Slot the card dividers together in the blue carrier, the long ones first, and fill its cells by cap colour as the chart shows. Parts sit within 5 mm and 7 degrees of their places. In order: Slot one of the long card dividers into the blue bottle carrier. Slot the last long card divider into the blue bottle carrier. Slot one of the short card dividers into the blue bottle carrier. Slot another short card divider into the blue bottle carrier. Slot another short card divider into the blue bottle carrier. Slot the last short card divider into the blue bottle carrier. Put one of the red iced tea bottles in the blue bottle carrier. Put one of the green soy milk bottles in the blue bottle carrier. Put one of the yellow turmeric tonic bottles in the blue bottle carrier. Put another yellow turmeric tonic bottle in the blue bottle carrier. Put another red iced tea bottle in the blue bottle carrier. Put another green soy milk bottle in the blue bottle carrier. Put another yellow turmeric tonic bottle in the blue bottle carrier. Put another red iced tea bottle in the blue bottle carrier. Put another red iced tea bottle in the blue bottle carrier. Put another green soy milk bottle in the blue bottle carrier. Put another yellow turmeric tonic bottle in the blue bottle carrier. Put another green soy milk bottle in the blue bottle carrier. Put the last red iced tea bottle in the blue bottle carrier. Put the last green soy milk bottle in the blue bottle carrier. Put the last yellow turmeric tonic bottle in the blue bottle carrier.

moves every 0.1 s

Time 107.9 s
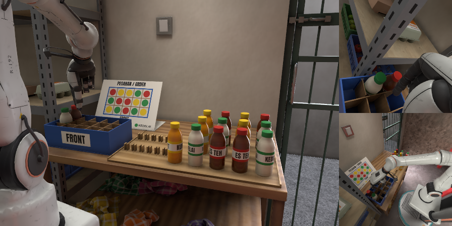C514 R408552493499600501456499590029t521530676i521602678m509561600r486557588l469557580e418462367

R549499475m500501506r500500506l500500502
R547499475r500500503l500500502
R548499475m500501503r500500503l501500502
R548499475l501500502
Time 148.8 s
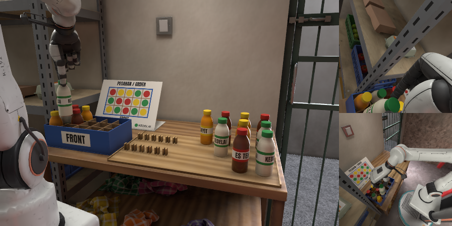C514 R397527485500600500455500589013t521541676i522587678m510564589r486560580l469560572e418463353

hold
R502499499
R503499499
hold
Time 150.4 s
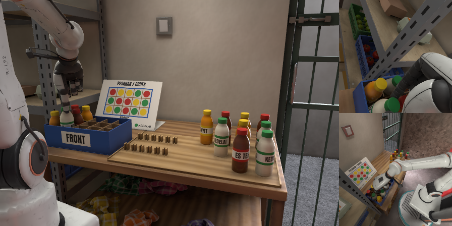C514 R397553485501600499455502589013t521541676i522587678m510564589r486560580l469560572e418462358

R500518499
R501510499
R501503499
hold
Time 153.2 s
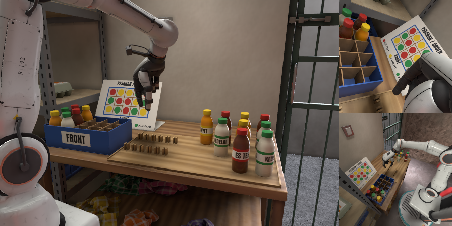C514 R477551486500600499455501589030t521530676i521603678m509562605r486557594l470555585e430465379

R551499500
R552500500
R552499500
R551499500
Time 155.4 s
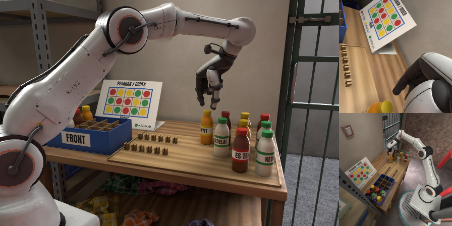C514 R536551486500600499455501589030t521530676i521603678m509562605r486557594l470556585e470489400

hold
R499507499t500504500i500495500
R500513499
R500516499t500504500i500494500
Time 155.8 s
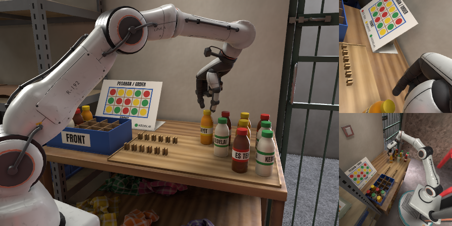C514 R536554486500600499455501589026t521533676i522599678m509562605r486557594l470556585e470489400

R499514499t500503500i500494500
R499508499t500503500i500494500
Rt500503500i500494500
R499499499t500504500i500494500
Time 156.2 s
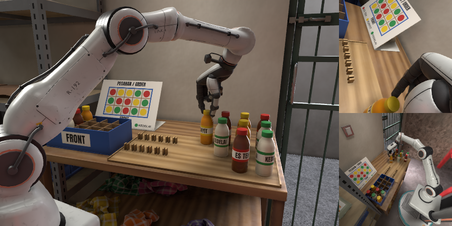C514 R536558486500600499455501589020t521536676i522594678m509562605r486557594l470556585e470489400

Rt500504500i500494500
Rt500504500i500499499
Rt499500500
Rt500507498i501490497m500500499r500500498l500500499
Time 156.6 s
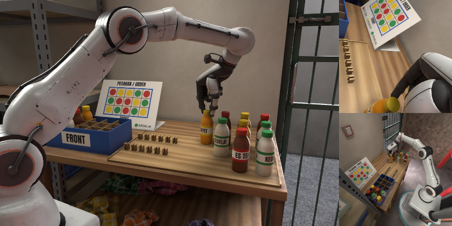C514 R536558486500600499455501589015t521540677i522590678m509562605r486557594l470556585e470489400

Rt501515496i502481495m500499495r500500496l500500496
Rt502522494i503476493r500500496l501500496
Rm500500495r500500496l501501496
Rm500500495r500500496l501501496
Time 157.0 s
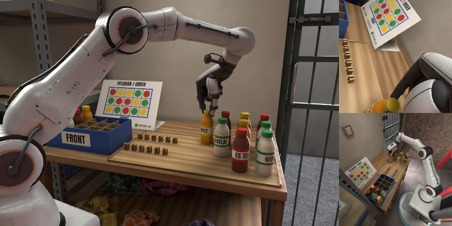C514 R536558486500600499455501589012t521540676i522586678m509561600r486557589l470556580e470489400

R500500500i503480493r500500496
Rm500500496r500501496l500501497
R499499499m500500496r500501496l500501497
R499495499e500495499
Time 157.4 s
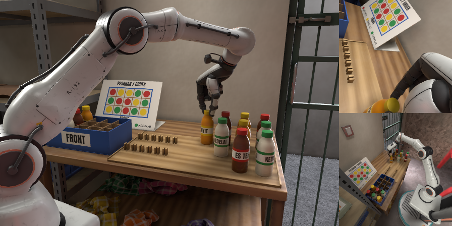C514 R536558486500600499455501589012t521540676i522586678m509562595r487558584l470557576e470489400

R499487499m500500496r499501496l500501497e500487500
R499478499e500481500
R499472499m500501497r499502498l500501498e500479500
R499471499e500479500
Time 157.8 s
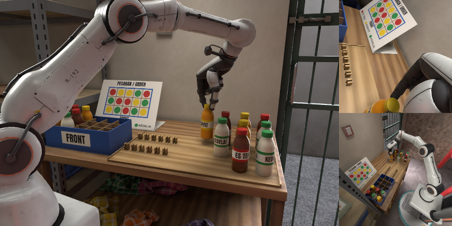C514 R536552486500600499455501589012t521540676i522586678m509562591r486558581l469558573e470482400

R499475499m500502498r500502499l500501499e500480500
R499478500e501480500
R499479500e501480500
R499483499e501480500
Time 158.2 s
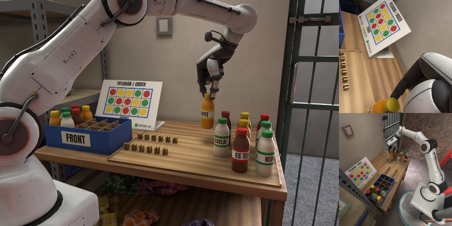C514 R536540486500600499455501589013t521540676i522586678m509564589r486560580l469560572e470473400

R499490499e501485500
hold
hold
hold
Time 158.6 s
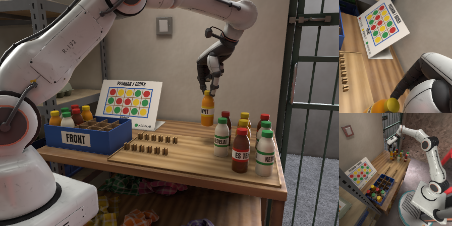C514 R536538486500600499455501589013t521540676i522586678m509564589r486560580l469560572e470469400

hold
R491497501
R480496503
R464494505
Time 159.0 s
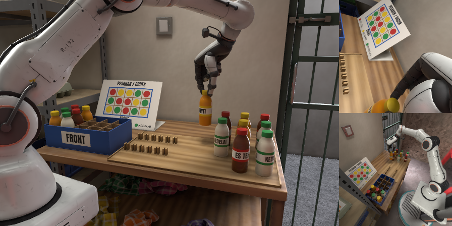C514 R534538486500600499455501589013t521540676i522586678m509564589r486560580l469560572e467466400

R452493507
R446493509
R445493509
R445493509
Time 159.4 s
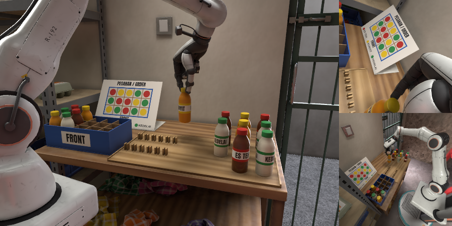C514 R510536491501600499455501589013t521540676i522586678m509564589r486560580l469560572e453456395

R444492509
R446493508
R445493508
R446493509
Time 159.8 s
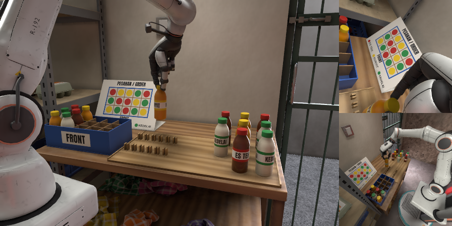C514 R486533495501600499455502589013t521540676i522586678m509564589r486560580l469560572e440449390

R445492509
R446493508
R445493508
R445493509
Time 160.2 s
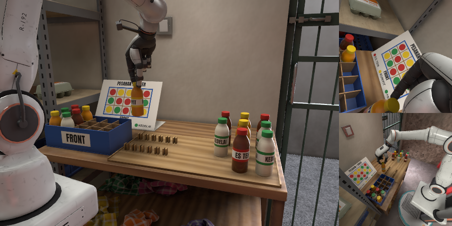C514 R462531500501600499455502589013t521540676i522586678m509564589r486560580l469560572e430446385

R445492509
R446493508
R447493508
R448493508
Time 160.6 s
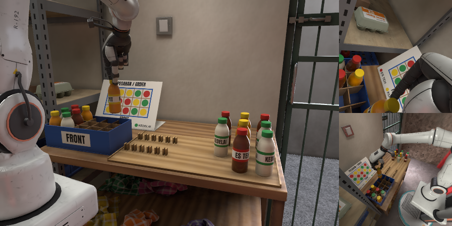C514 R438529504501600499455502589013t521540676i522586678m509564589r486560580l469560572e424444381

R451494507
R462496505
R476498503
R490498501
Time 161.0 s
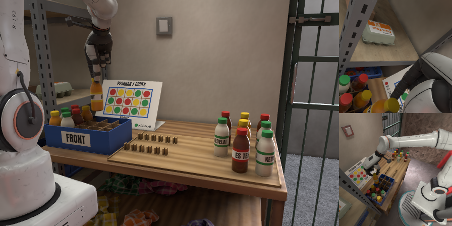C514 R421528507501600499455502589013t521540676i522586678m509564589r486560580l469560572e421444380

R498498499501500501500
R501498499
hold
hold
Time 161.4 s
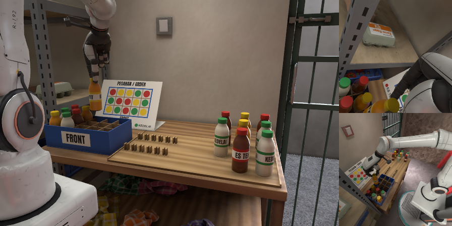C514 R420527507501600500455501589013t521540676i522586678m509564589r486560580l469560572e421444380

hold
R502499498
hold
hold
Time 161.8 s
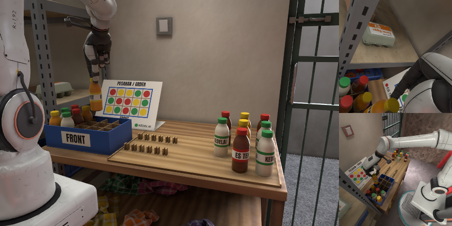C514 R420528507501600500455501589013t521540676i522586678m509564589r486560580l469560572e421444380

hold
R500505500
R499512500499500499500
R499520500
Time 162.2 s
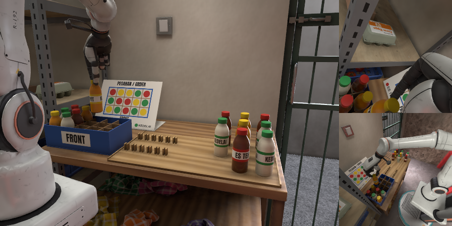C514 R420531508501600499455502589013t521540676i522586678m509564589r486560580l469560572e421444381

R499523500
R500527499500500500500
R501528499
R501529499
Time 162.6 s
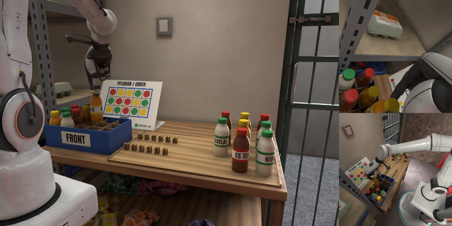C514 R420543508501600498455503589013t521540676i522586678m509564589r486560580l469560572e421445385

R500530499
R500529498
R500525498
R500517498
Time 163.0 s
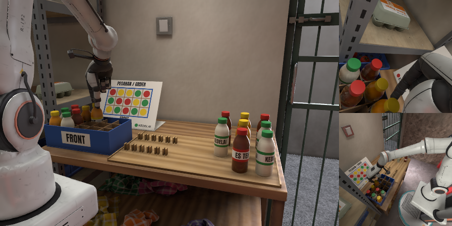C514 R420556508501600498455503589013t521540676i522586678m509564589r486560580l469560572e422446390

R500509499
R501503499
hold
hold
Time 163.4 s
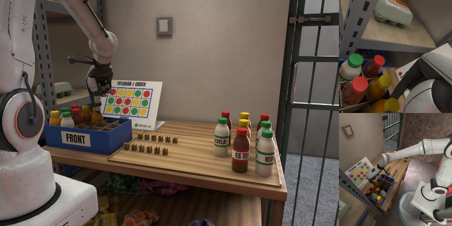C514 R420559508501600498455502589013t521540676i522586678m509564589r486560580l469560572e422446391

hold
Rt501511497i502490497
Rt500501500i500499500
R500497499t500499500i500501500
R500495499t500499500i500501500
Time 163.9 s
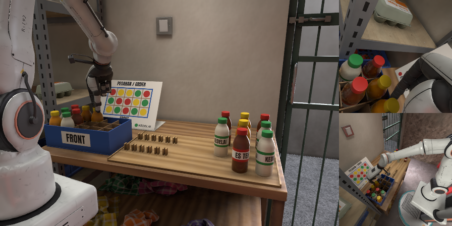C514 R420558508501600498455502589016t521538677i522588678m509564589r486560580l469560572e422446391

R501489498t500498500i500501500
R505484497t500498500i499502500
R522484494t500492500i499511500m500497504r500500504l501498504
R541488491t500492500i499513500m500499505r500498505l500498504
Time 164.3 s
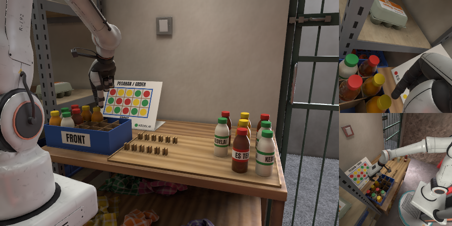C514 R426552507502600499455502589024t521533677i521595678m509562591r486560582l469558574e423446388

R552494489t500495500i500510500m500499511r500496506l501497508
R554498488r500498507l500499505
R554499488m499500509r500499506l500500504
R554499488m499500503r500501505l501500502
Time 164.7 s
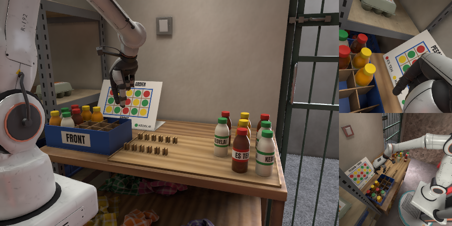C514 R450551502501600499455501589030t521530677i521602678m509562602r486557590l469557581e428446388

R555499488m500500503r500500503l501500502
R555499489500500500500m500500503r500500503l501500502
R554499489l500500502
R554500488l500499502
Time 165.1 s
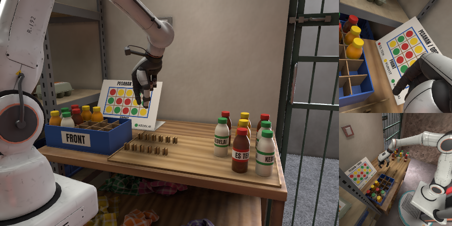C514 R473551497500600499455501589030t521530677i522602678m509562605r486557594l469557583e436448391

R554499488
R554499488l501499501
R553499489
R553499489
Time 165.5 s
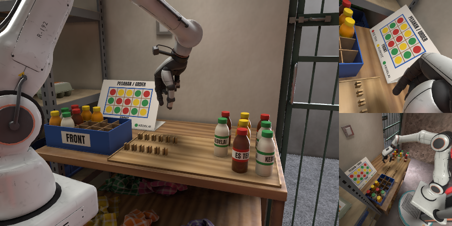C514 R497551492500600499455501589030t521530677i522602678m509562605r486557594l470555585e447453394

R554499488
R553499488
R554499488
R553499489
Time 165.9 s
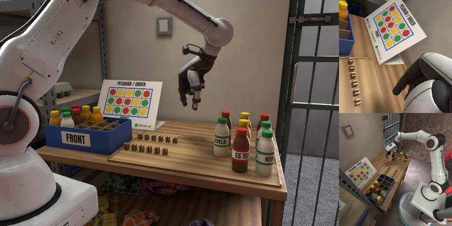C514 R518551487500600499455501589030t521530677i522602678m509562605r486557594l470555585e460460398

R552499489500500500500
R552499489
R553499489
R549499490
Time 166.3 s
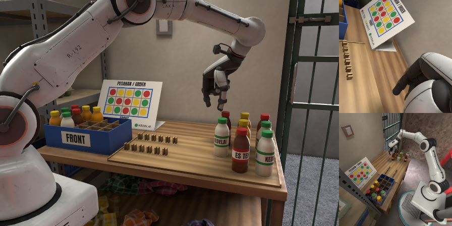C514 R544551482499600499455500589030t521530677i522602678m509562605r486557594l470555585e475473401

R537499492
R523499495
R510499498
hold
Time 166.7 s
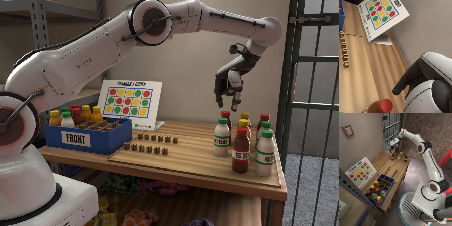C514 R553551480499600499455501589030t521530677i522602678m509562605r486557594l470555585e483485402

hold
R498498500
hold
hold
R498498500
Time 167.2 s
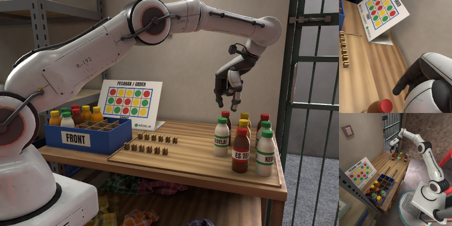C514 R553551480500600499455501589030t521530677i522602678m509562605r486557594l470555585e483484402

R497498501
hold
hold
hold
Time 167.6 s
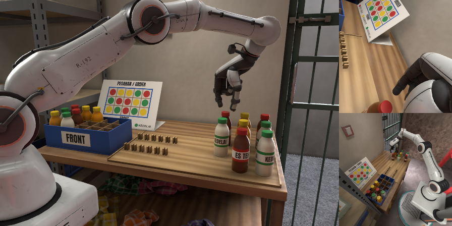C514 R553551480500600499455501589030t521530677i522602678m509562605r486557594l470555585e483484402

R498506499501500500500t501505500i500495500
R498513498i500494500
R498516498t501505500i500494500
R499514499t500504500i500494500
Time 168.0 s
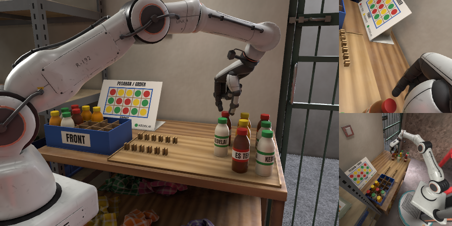C514 R552555480500600500455500589023t522535677i522597678m509562605r486557594l470555585e483483401

R499509500t500504500i500494500
Rt500504500i500494500
Rt500504500i500494500
Rt500504500i500493500
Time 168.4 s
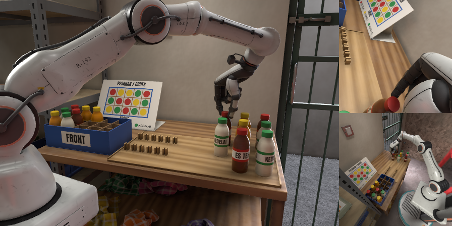C514 R553558480500600500455500589015t522540677i522591679m509562606r486557594l470555585e483484402

Rt500501500i500498499
Rt500508498i501491497m500500498r500500498l500500499
Rt501517495i502483494m500499495r500500496l500500496
R496493499t502523493i504477492m500499495r500500496l501501496
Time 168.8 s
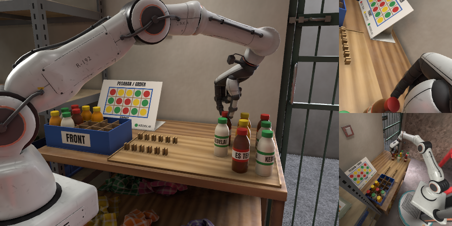C514 R553558480500600500455500589013t522541677i522589678m509562604r486557592l470555583e483484402

R491486500m500500495r500500496l501501496
R476480502m500500495r500500496l501501496
R461480503m500500496r500500496
R452482504m500500496r500501496l500501497
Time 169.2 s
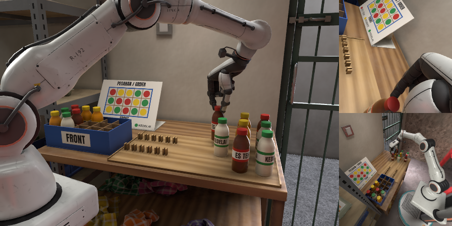C514 R543552481500600500455500589012t522542676i523588678m509562597r486557587l470557578e475474400

R449483504m500500496r499501496l500501497
R449485503
R448485504m500500496r499501496l500501497
R449486504
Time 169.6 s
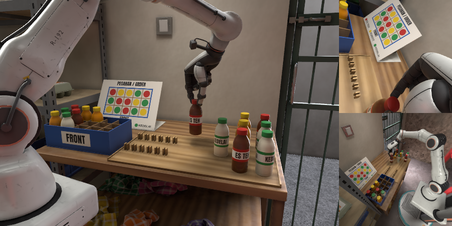C514 R521546483501600500455500589012t522542676i523588678m509562593r486558582l469558574e459459395

R449486504m500501497r500502498l500501498
R449487504
R449487503m500502498r500502499l500501499
R449488503
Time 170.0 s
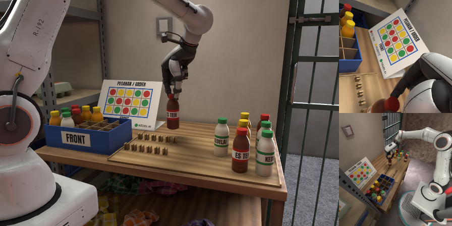C514 R499541485501600500455501589013t522542676i523588678m509563590r486560580l469559573e445450389

R449488504
R449488504500500500500
R449487504
R449487503500500501500
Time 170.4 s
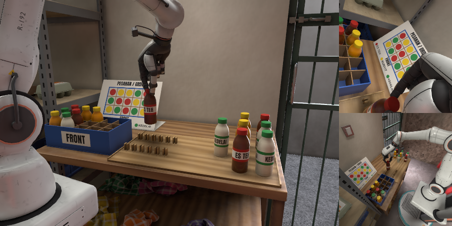C514 R476536488501600500455501589013t522542676i523588678m509564589r486560580l469560572e432445382

R450488503
R449488503
R450488503
R450488504
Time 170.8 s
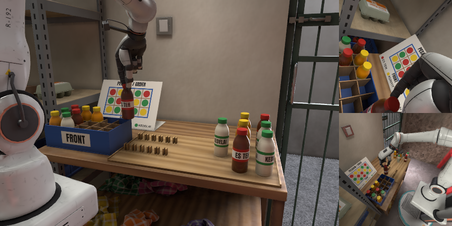C514 R454531490501600499455501589013t522542676i523588678m509564589r486560580l469560572e424443375

R450488504
R450489503
R450491503
R450493504
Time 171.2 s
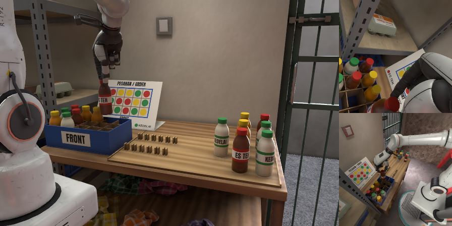C514 R432527492501600499455501589013t522542676i523588678m509564589r486560580l469560572e419442368

R454496503
R466499502500500501500t503522494r499501499
R480500501
R491500500
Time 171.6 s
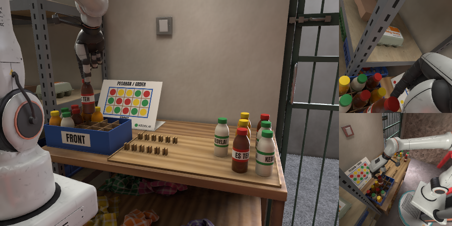C514 R417527493501600499455502590013t522542676i523588678m509564589r485561579l469560572e418442367

hold
hold
hold
hold
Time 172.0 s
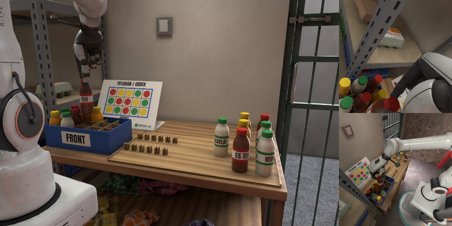C514 R415527494501600499455501589013t522542676i523588678m509564589r485561579l468560572e418442366

R501499499
R502500498
hold
hold
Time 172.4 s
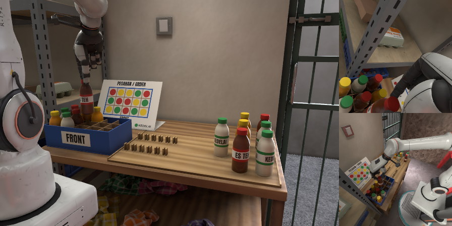C514 R416527493500600499455501590013t522542676i523588678m509564589r485561579l468560572e418442366

R501498499
hold
R501499499
R500505500
R500512500501500500500
